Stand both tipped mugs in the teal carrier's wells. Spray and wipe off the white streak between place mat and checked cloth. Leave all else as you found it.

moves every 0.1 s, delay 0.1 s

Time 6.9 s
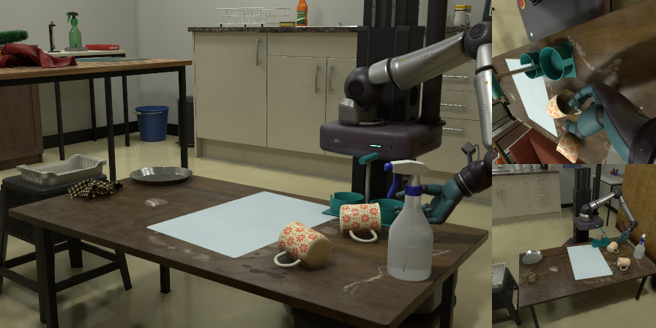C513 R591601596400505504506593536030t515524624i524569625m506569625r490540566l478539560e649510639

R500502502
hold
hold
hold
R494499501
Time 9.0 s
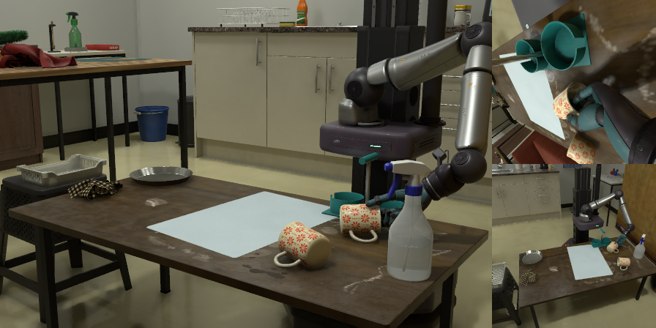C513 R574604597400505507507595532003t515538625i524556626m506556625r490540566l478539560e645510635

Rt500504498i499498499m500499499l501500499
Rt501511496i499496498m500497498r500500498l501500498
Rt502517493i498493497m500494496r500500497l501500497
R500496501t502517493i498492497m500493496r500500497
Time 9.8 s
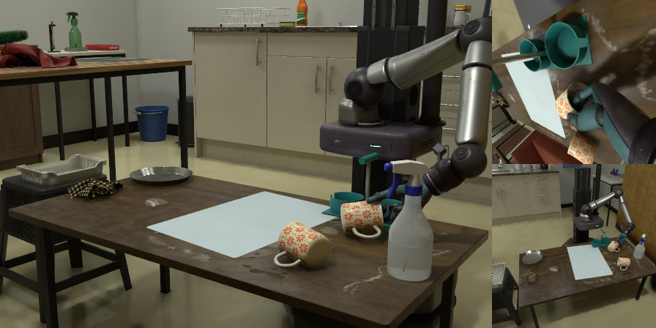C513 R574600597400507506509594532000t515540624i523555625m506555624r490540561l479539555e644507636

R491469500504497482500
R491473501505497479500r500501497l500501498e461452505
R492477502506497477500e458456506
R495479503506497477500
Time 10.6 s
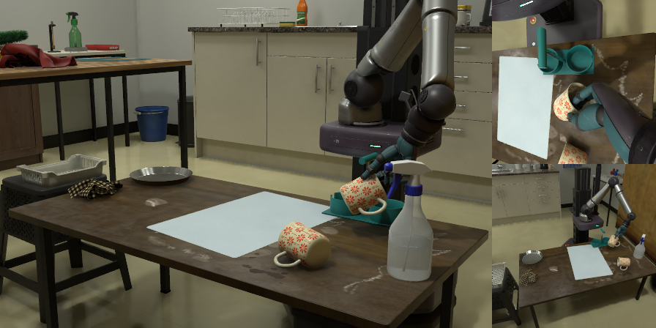C513 R571585598415553502549575545000t516540624i523555625m506555625r490541557l478541551e619477641

R506486510506497477500
R508487511506497476500
R508489511505497476500
R509491512505497477500
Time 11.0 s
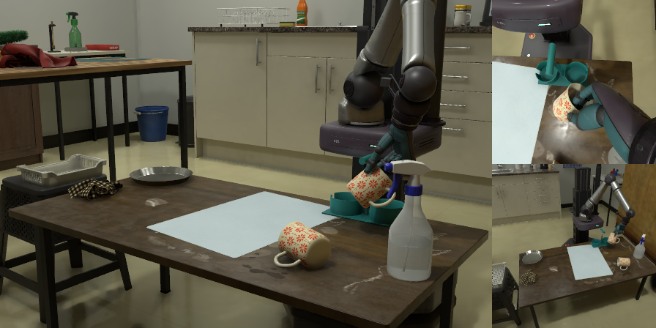C513 R574582602433575504565555552000t515540624i523556625m506555625r490542556l478542551e606470644

R509493514506497477500
R510495514506496477500e482496499
R509497515506496476500e483499496
R509499515506496476500
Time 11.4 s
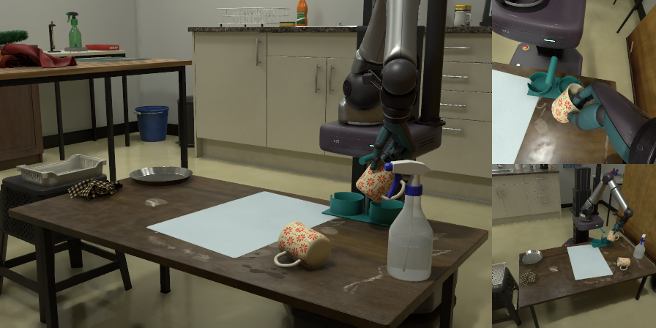C513 R578581606456590507575532558000t515541624i523556625m507555625r490542556l478542551e598467646

R508501515506497476500
R506503515506497477500
R505505516506497477500
R503508516506496477500
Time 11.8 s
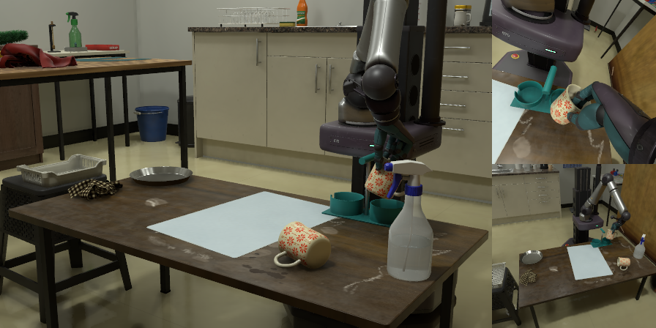C513 R582582611482598512578506563000t515541624i523556625m507555625r490542556l478542551e592467644

R501510516506496476500
R499512515506497477500
R498512514505497478500
R498511512504497482500
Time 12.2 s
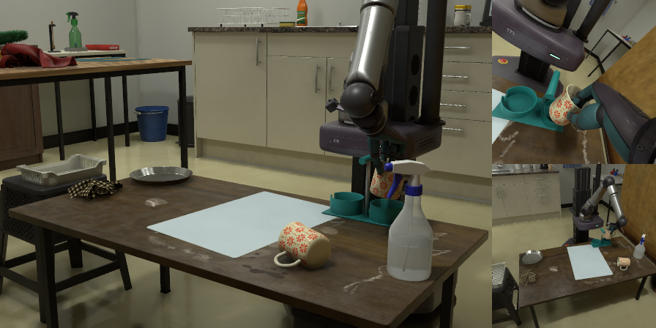C513 R583585617509598519573481565000t515541624i523556625m507556625r490542556l478542551e584471637

R498508509503498486500m499491495r500501500e477513486
R498505506502499491500e482509491
Re488505496
hold
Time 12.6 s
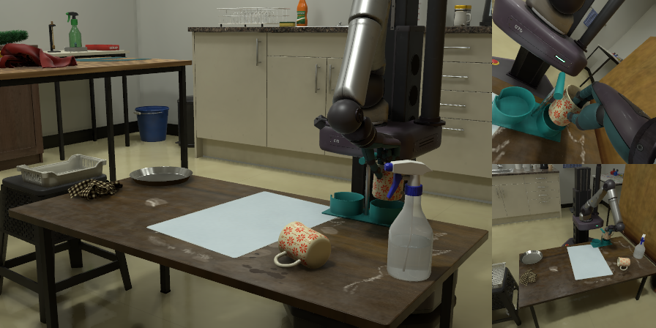C513 R583588620524595522568467566000t515541624i523556625m506556626r490543556l478542551e577476632

hold
hold
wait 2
R500498501
hold
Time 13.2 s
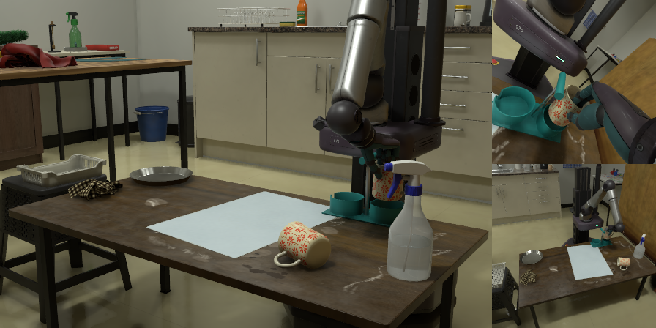C513 R583588620524594522567467566000t515541624i523556625m506556626r490543556l478542551e576477631

hold
hold
R500500501501498499500
R501502500501497497500e492505495
R501505500501495496500
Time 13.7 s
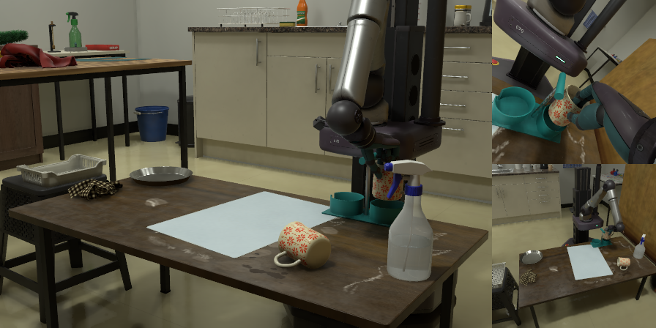C513 R583588620524594523567467567000t515541624i523556625m506556626r490543556l478542551e576476631

R501508500501494495500e485511491
R500512500501495496500e483513490
R500515500e479513491
R500517500e478513492
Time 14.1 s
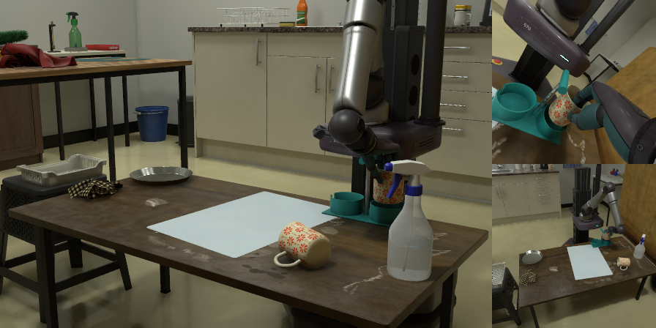C513 R584592620527593526561463570000t515541624i523556625m506556625r490543556l478542551e572480629

R500518501e478513493
R500519501e477514494
R500518501e478515495
R500516500e480514495
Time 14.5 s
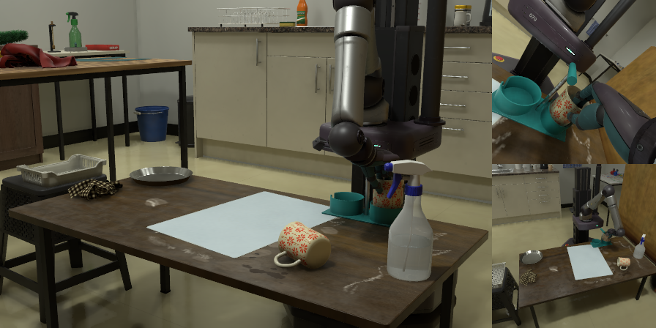C513 R584599620528593526560462570000t515541624i523556625m506556626r490543556l478542551e564484626

R500513501e485512496
R500508500t502513495m499490494e491508497
Re496504498
hold
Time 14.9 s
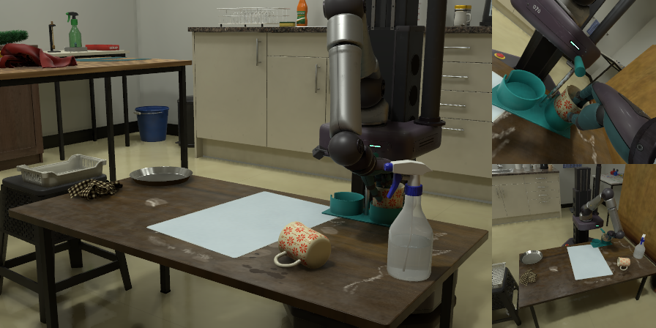C513 R584603620528593526560462570000t515541624i523556625m506555625r490543556l478542551e559488625

hold
hold
Rt501510496i499493497m499493496e496501501
R500498501t500503499i500498499m500498499
Rt500499500i500501500m500501500
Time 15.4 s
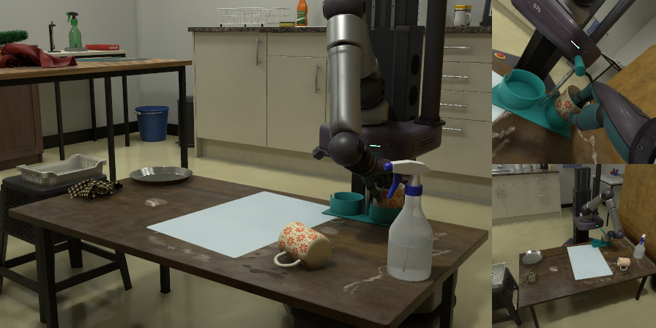C513 R584603619528593526560462570000t515540624i523556625m506555625r490543556l478542551e558488625

Rt500497500i500503500m500503500
R500499501t500495500i500505500m500505500
Rt500486500i500512500m500512500r500499502l501498503
Rt500488500i500509500m500510500r500498506l500499503
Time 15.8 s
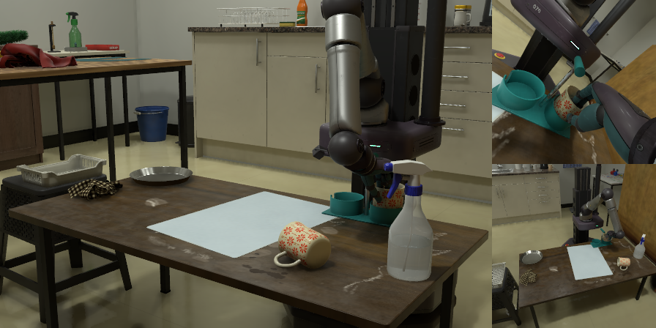C513 R584603620528593526560462570006t515537624i524559625m506558625r490543556l478542551e557488625

Rt500492500m500506500r500499504l501498506
Rr500499503l500499504
Rr500500502
R500496501l500500502e494499504
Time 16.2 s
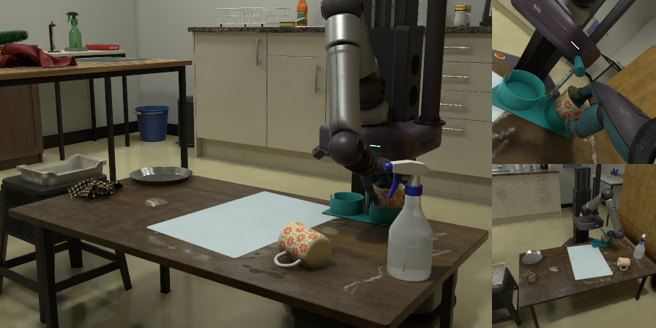C513 R584603620528593526560462570027t515526624i524568625m506568625r490541561l478540556e557488625

R500490501r500500502e489496509
R499479500501501501500r500500502l501500502e490489515
R499466499502502502500r500500502
R498455496504505504500r500500502
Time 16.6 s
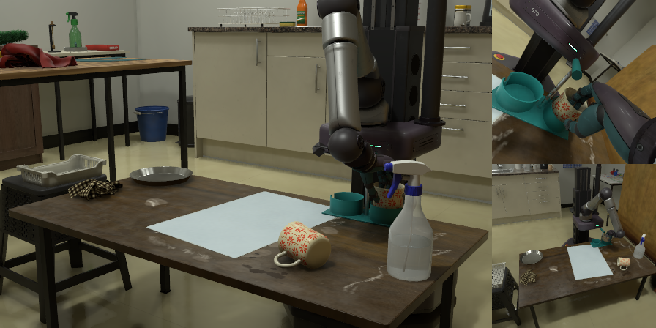C513 R584600620528593526561462570027t515526624i524568625m506568625r490541563l478540558e555487628

R496449493508510507500l500499501
R493446490511515510500
R492446488514517512500r500499501
R492446488515518512500
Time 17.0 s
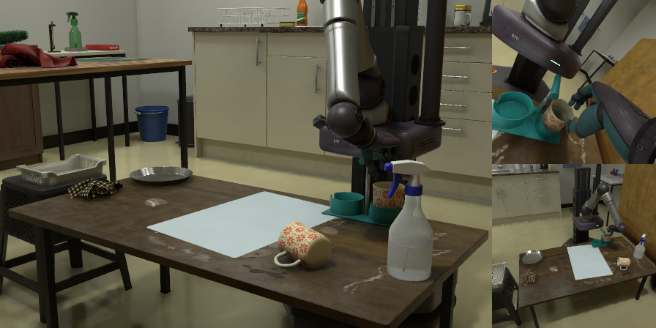C513 R582584617524592531570462560027t515526624i524568625m506568625r490541565l478539559e557478636

R492448488515519512500e513484515
R491450490516519512500t500498500i500501500m500502500
R491453490516519512500
R490457491516518512500i500501500
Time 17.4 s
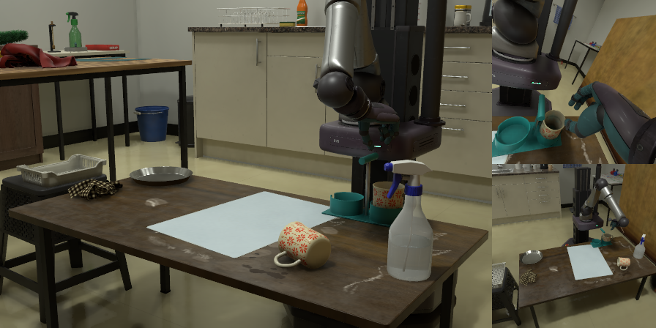C513 R579565614518589542586465536027t515526624i524568625m506568625r490540566l478539560e561472642

R490460491516518512500
R490463492517518511500
R490465492517518511500
R489468493518519510500
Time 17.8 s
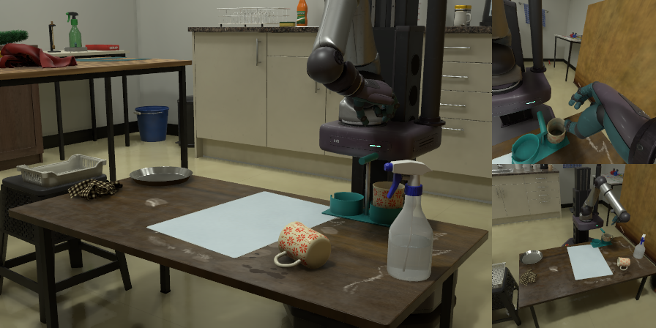C513 R576551611517582555596473510030t515524624i524569625m506570625r490540566l478539560e564469645

R489471494518519510500
R489474495518518510500
R489477495518518509500
R488480496518518509500
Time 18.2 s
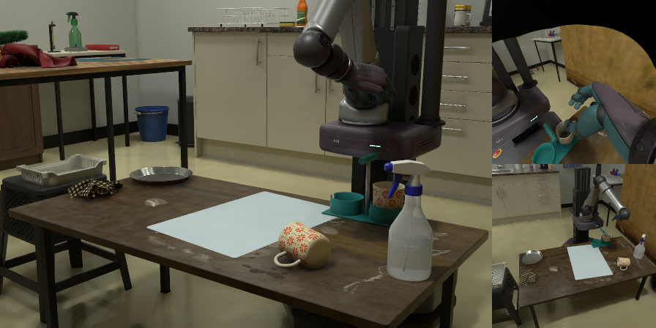C513 R572540608522571567598486484030t515524624i524569625m506570625r490540566l478539560e564468646

R488482496518518509500e491501503
R488485497518518508500e486501505
R487487497519518508500e484502506
R487490498519518507500e485502504
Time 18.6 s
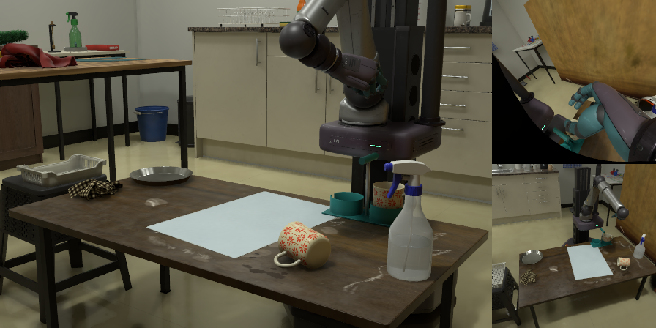C513 R569533607530558576592502462030t515524624i524569625m506570625r490540566l478539560e562468648

R487492498519518507500e487503503
R487494498519517506500e489503502
R486496498520517506500e491503500
R486499498520517506500e492503499
